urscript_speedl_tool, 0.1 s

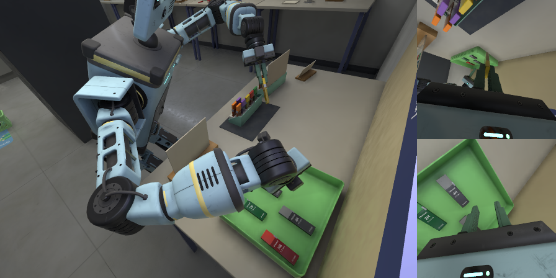R 167 473 285, 43 83 36, 78 -54 31, 35. L 158 392 659, 11 70 -70, 99 -9 7, 8. Base. Camera 582, -10 72 69, 99 13 0

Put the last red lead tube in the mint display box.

speedl(in_tool([-0.168, -0.187, -0.042, 0.88, -0.07, -0.51]), a=5) # right
rq_move(174) # right
speedl(in_tool([0.106, -0.127, -0.143, 0.03, 0.41, 0.81]), a=5) # left
rq_move(242) # left
set_base([0.000, 0.000, 0.00])
